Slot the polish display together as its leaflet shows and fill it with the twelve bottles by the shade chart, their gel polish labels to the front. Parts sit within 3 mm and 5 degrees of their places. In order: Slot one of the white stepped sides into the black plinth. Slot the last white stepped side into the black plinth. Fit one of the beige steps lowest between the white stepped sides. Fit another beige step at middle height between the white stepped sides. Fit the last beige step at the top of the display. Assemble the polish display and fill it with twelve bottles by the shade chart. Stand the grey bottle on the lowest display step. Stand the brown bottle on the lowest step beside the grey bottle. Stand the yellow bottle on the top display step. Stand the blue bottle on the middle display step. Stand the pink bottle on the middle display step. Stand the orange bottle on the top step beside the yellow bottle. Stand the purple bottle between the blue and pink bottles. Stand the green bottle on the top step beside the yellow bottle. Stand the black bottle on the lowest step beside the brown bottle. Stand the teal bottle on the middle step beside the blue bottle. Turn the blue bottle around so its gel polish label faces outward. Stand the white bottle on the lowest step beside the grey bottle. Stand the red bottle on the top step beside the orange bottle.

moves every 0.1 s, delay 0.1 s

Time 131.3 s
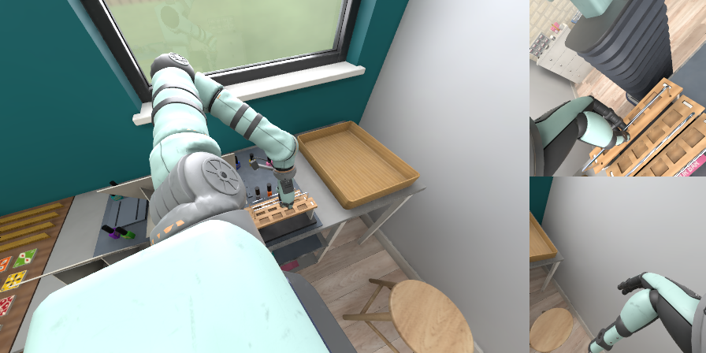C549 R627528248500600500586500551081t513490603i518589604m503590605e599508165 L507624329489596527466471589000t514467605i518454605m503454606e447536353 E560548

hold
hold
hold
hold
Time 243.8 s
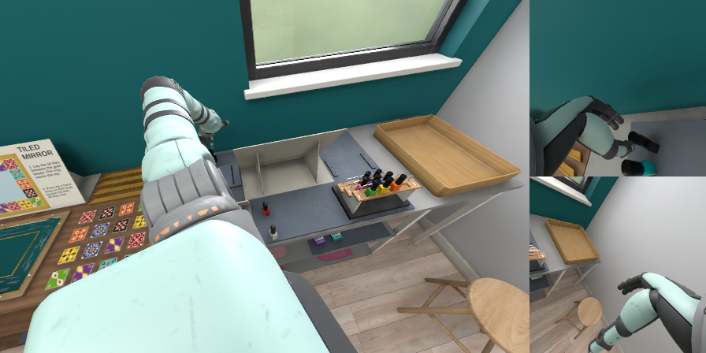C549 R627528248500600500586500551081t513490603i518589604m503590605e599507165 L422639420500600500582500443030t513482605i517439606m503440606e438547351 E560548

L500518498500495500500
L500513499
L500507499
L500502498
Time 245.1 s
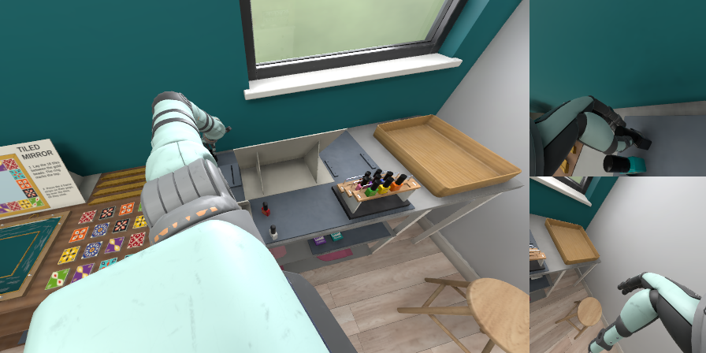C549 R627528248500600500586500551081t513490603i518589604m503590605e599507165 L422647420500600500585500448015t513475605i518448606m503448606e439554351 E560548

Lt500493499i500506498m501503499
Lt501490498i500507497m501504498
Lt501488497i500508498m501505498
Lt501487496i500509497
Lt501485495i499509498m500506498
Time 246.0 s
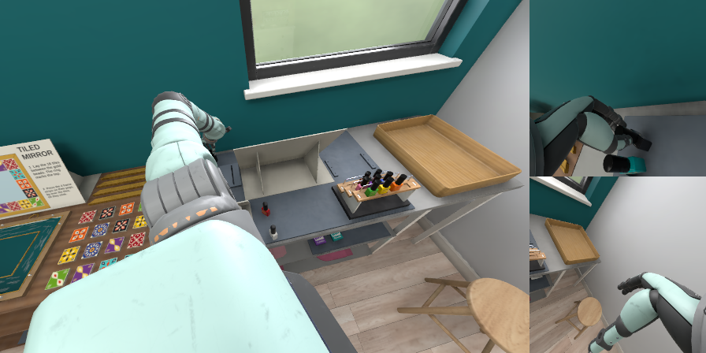C549 R627528248500600500586500551081t513490603i518589604m503590605e599507165 L422647420500600500585500448012t514474605i518449606m504449606e439554351 E560548

L508462495
L514454491
L521453487
L528457483
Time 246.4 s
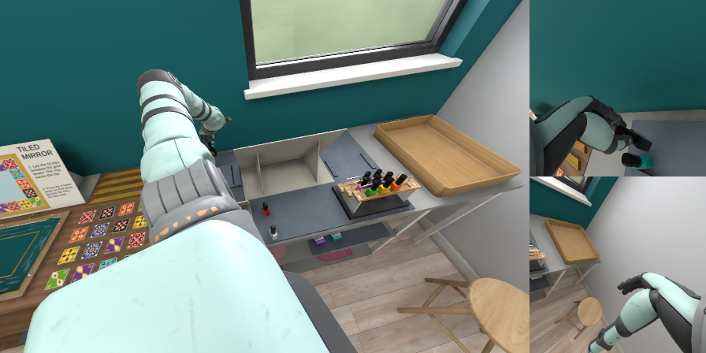C549 R627527248500600500586500551081t513490603i518589604m503590605e599507164 L426632418500600500585500448012t514474605i518449606m504449606e438539349 E560548

L534462480499505500500
L538466479499511499500
L539469478499515499500
L540471477499517500500
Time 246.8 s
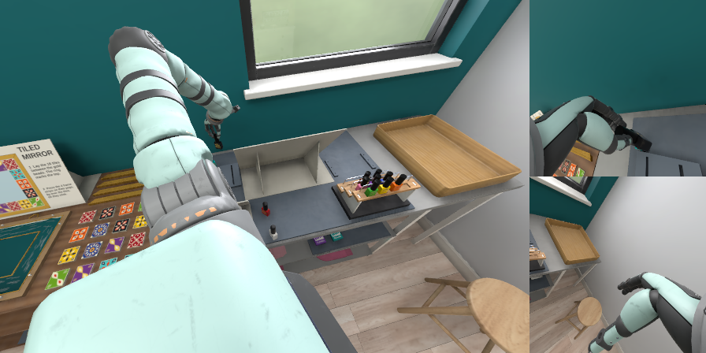C549 R627528248500600500586500551081t513490603i518589604m503590605e599507165 L440616410500600501581501441012t514473605i518449606m504449606e440521344 E560548

L541472477499518500500e499475486
L541471477499519499500
L540471477499520499500
L540472477499521500500
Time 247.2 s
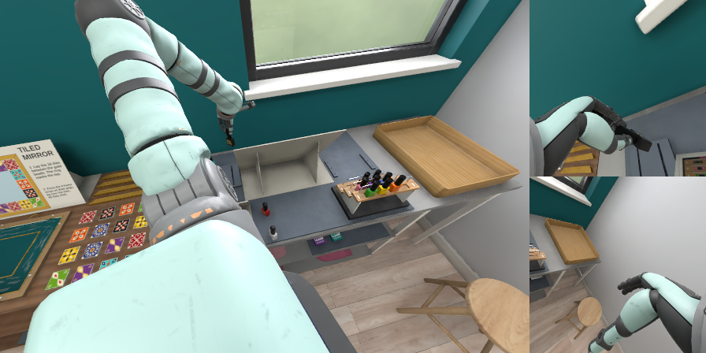C549 R627528248500600500586500551081t513490603i518589604m503590605e599508165 L458604401500600500562501422012t514473605i518449606m504449606e440510338 E560548

L541471478499522500500
L541471478499523499500
L541471477500524499500
L541471477500525500500
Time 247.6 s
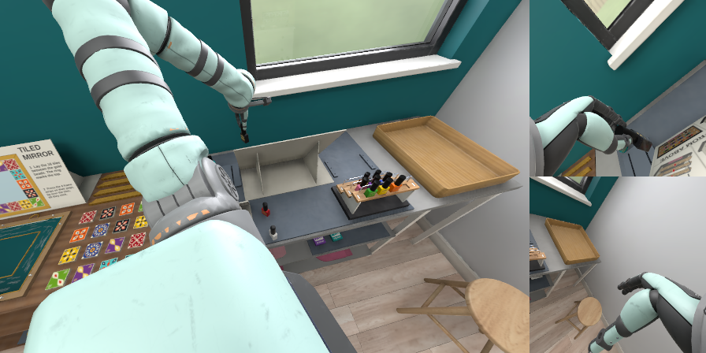C549 R627528248500600500586500551081t513490603i518589604m503590605e599508165 L476593392499600500533500406012t514473605i518449606m504449606e440502331 E560548

L541472477499525500500e493497490
L542473478499526499500e487506496
L544477479499526499500e489511504
L546482480499526500500e496513512
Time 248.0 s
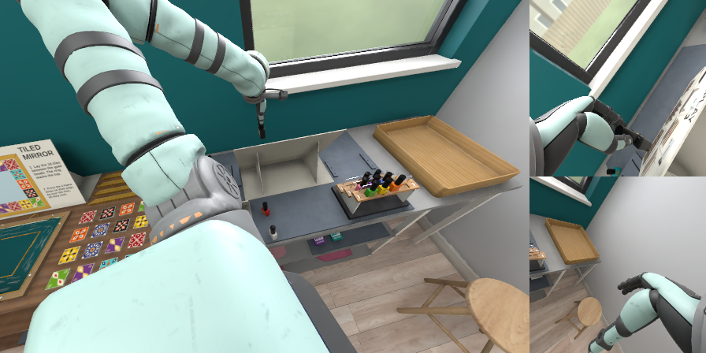C549 R627528248500600500586500551081t513490603i518589604m503590605e599508165 L494581383499600500496500400012t514473605i518449606m504449606e437500327 E560548

L548488481500527500500e502518520
L550494482500527499500
L551501485499526499500
L552506487499526499500
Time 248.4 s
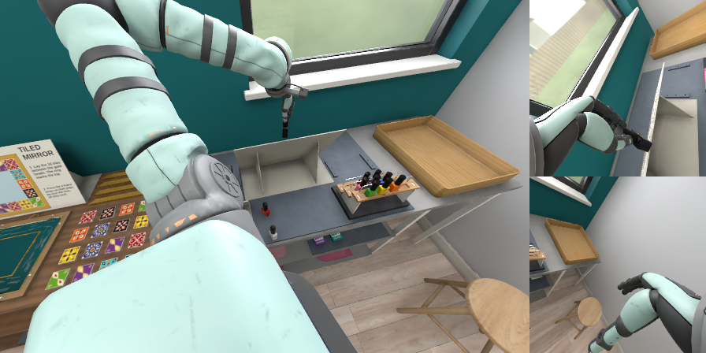C549 R627528248500600500586500551081t513490603i518589604m503590605e599508165 L515576375498600500457500410012t514473605i518449606m504449606e437508335 E560548

L551511488500526499500
L550514489500526499500
L550514490500525499500
L550514489500525499500
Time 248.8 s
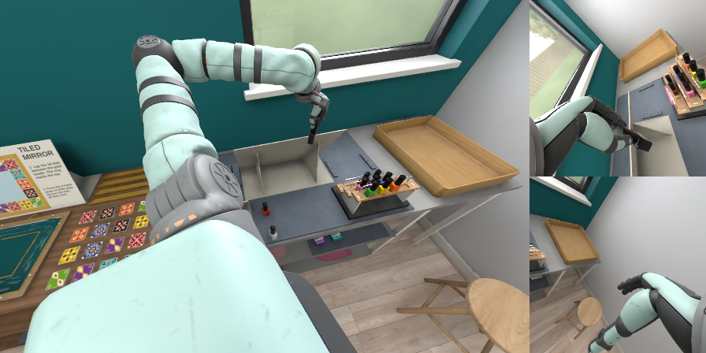C549 R627528248500600500586500551081t513490603i518589604m503590605e599508165 L537581371498600500426499433012t514473605i518449606m504449606e446532352 E560548

L551514488501524499500
L551515488501523499500
L549518488500523499500
L546522489500522499500
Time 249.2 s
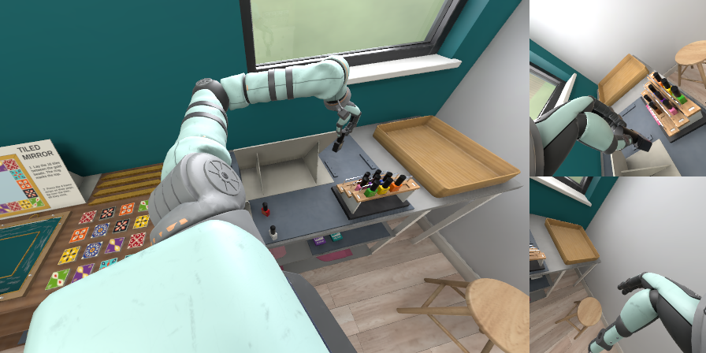C549 R627528248500600500586500551081t513490603i518589604m503590605e599508165 L559588367498600501407498463012t514473605i518449606m504449606e465553359 E560548

L541529491501521499500
L535536492501520499500
L525544493501519499500
L516548495501518499500
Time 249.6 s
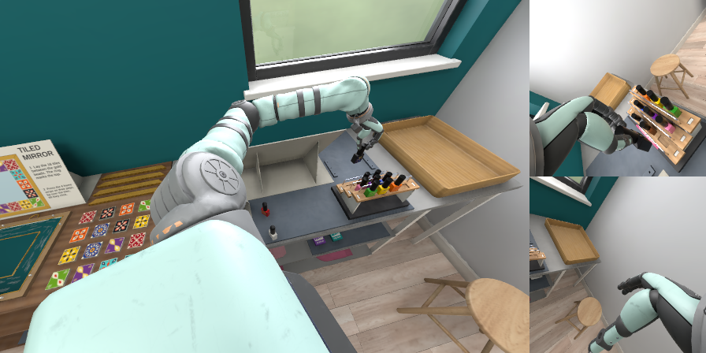C549 R627528248500600500586500551081t513490603i518589604m503590605e598508165 L577601364498600501400498495012t514473605i518449606m504449606e482567357 E560548

L508551497500516499500
L503550498500514499500
L500542499501508500500
L499531499501503500500
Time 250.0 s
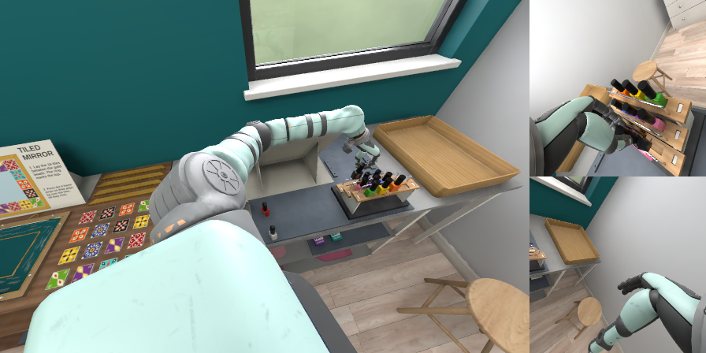C549 R627528248500600500586500551081t513490603i518589604m503590605e598507165 L582623363499600501402499519012t514473605i518449606m504449606e489579352 E560548

L499517498
L500505498
hold
L499498499
